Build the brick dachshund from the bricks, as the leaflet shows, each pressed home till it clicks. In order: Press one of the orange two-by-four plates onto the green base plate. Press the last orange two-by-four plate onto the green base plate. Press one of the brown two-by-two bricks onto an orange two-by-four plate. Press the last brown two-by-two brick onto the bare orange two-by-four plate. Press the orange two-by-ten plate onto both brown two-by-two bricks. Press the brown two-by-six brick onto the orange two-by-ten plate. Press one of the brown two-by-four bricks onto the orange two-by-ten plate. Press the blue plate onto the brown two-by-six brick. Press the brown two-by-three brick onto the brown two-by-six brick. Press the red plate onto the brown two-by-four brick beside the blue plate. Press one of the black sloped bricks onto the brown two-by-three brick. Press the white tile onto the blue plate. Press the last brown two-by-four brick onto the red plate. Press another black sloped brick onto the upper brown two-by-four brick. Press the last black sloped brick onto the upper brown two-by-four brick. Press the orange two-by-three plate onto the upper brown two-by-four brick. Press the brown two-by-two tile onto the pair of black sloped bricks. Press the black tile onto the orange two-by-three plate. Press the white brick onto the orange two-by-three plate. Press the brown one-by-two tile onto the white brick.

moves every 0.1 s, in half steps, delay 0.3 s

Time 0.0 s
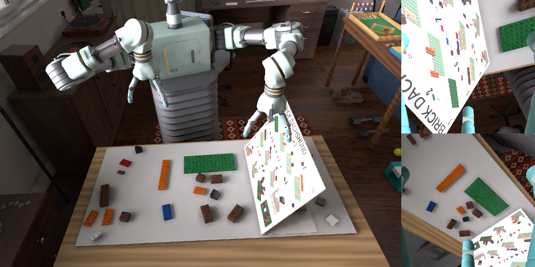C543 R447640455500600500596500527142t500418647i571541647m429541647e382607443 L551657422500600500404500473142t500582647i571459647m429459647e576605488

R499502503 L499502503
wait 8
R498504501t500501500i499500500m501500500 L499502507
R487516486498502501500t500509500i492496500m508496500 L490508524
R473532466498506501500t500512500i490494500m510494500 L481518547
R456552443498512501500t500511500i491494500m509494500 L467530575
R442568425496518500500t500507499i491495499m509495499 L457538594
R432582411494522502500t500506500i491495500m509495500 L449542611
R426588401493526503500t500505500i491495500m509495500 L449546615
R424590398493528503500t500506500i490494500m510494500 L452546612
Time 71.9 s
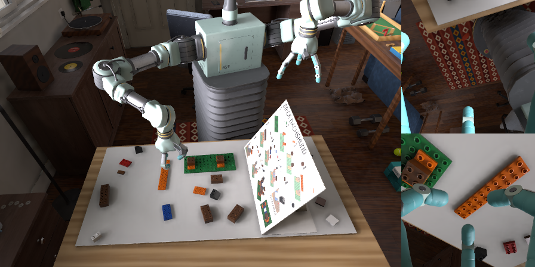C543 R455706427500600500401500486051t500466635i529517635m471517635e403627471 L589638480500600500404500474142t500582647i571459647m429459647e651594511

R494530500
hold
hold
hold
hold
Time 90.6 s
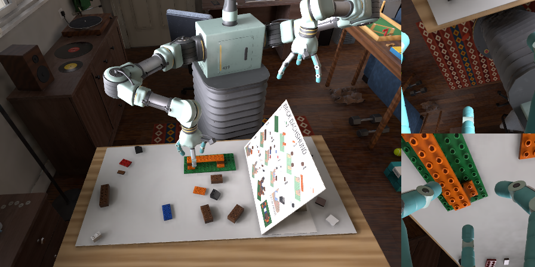C543 R478701430500600500410500456074t500455647i539522647m461522646e416625457 L590638480500600500404500474142t500582647i571459647m429459647e651595512

R449504487500588500500
R451502486500590500500
R451502488498588501500
R451502486499588503500
R451504488501588502500
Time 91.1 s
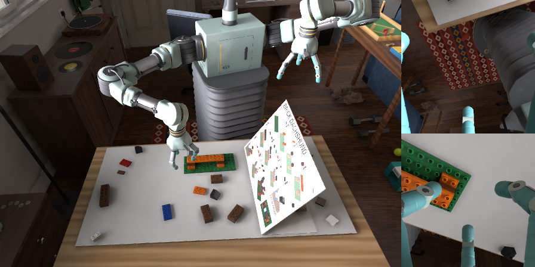C543 R468702428500600500401500512074t500455647i539522647m461522646e409628464 L590638480500600500404500474142t500582647i571459647m429459647e651595512

R451504488500590500500
R453502487500590500500
R452502490498588501500
R454502489500588500500e487502516
R452502490498588501500e487500516
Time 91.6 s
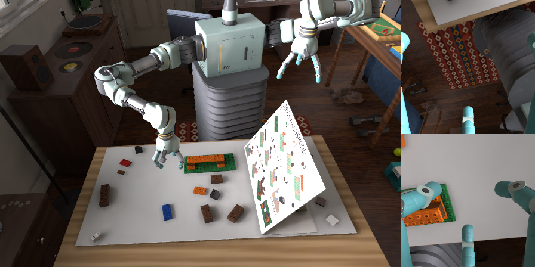C543 R458702425500600500428500569074t500455647i539522647m461522646e404631469 L590638480500600500404500474142t500582647i571459647m429459647e651595512

R453502487500590500500e488498514
R451504488501590502500
R453504487500588500500
R454502489500588500500
R454502489498588501500
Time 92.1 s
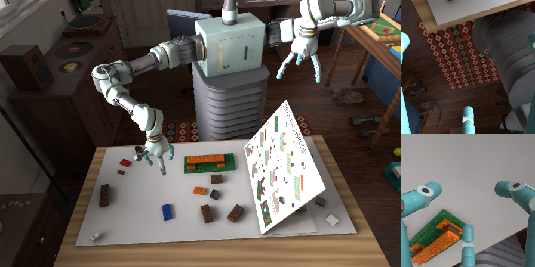C543 R447702422500600500484500599074t500455647i539522647m461522646e401631474 L590638480500600500404500474142t500582647i571459647m429459647e651594511

R451502488501590502500
R453502487501588502500
R451502488500588500500
R453502487498588501500
R451502488498590501500
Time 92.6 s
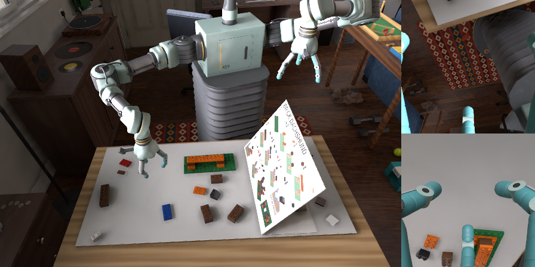C543 R436703419500600501552499586074t500455647i539522647m461522646e398633477 L589638480500600500404500474142t500582647i571459647m429459647e651594511

R451502488499590503500
R450504489501590502500
R449502487500588500500
R449502487500588500500
R449502487500588500500
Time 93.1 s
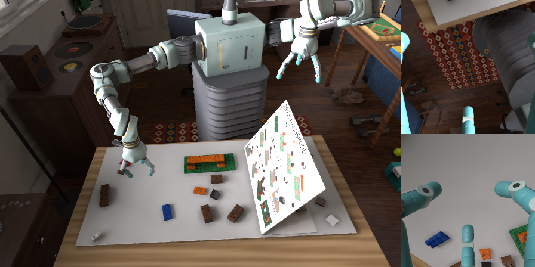C543 R427703417500600500590500543074t500455647i539522647m461522646e397634480 L589638480500600500404500474142t500582647i571459647m429459647e651594511

R448502485500588500500
R446504486498588501500
R444504485499590503500e502496495
R442502486499590503500
R439502485501590502500
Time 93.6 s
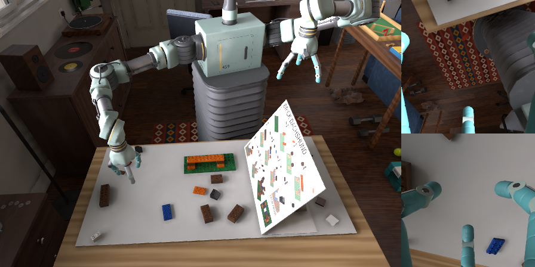C543 R415704413501600500597499475074t500455647i539522647m461522646e396634481 L589638480500600500404500474142t500582647i571459647m429459647e651594511

R438502483500588500500
R434506482500588500500
R436506482498584501500
R452506490498560501500
R476502495
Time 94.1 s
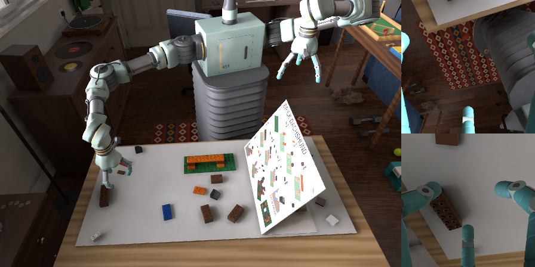C543 R401704409501600500562500422074t500455647i539522647m461522646e397635479 L590638480500600500404500474142t500582647i571459647m429459647e651594511

R494500500
hold
hold
hold
hold
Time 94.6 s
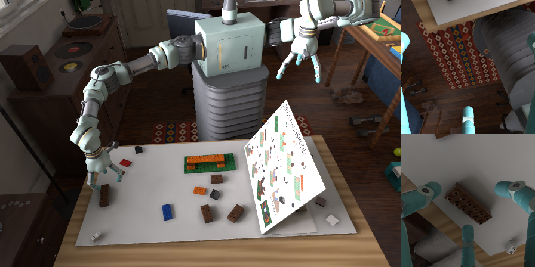C543 R396705408500600500545499411074t500455647i539522647m461522646e398635478 L590638480500600500404500474142t500582647i571459647m429459647e651594511

hold
R503500503
hold
hold
R502500504
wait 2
R479508496500526500500
R459516491500548500500
R459528489500550500500
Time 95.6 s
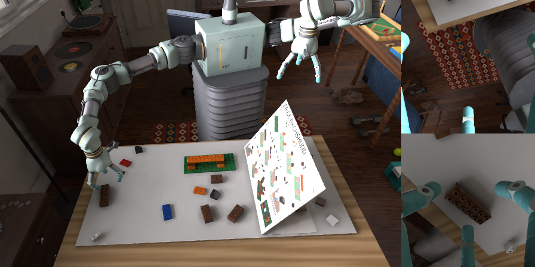C543 R397705408500600500545499411074t500455647i539522647m461522646e398635479 L589638480500600500404500474142t500582647i571459647m429459647e651594511

R474532494500534500500
R491526499
hold
hold
hold
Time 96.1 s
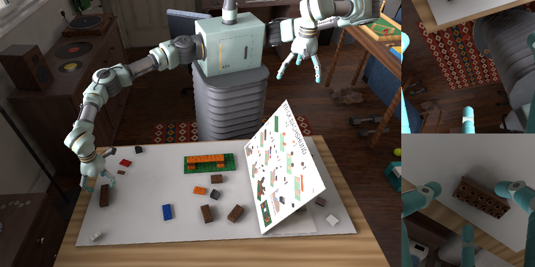C543 R390710406501600500521500402074t500455647i539522647m461522646e400638476 L589638480500600500404500474142t500582647i571459647m429459647e651594511

hold
hold
R501514502501500502500
R501528502
R501538502
R501534502
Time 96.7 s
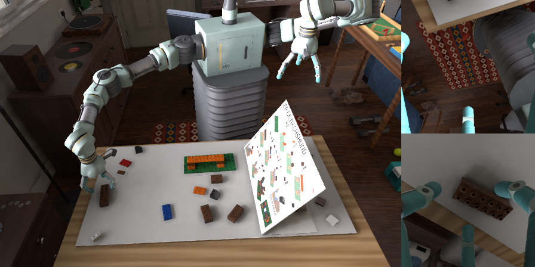C543 R390710407500600500521500402074t500455647i539522647m461522646e400638476 L589638480500600500404500474142t500582647i571459647m429459647e651594511

R502528504
R502518504
R503512503
hold
hold
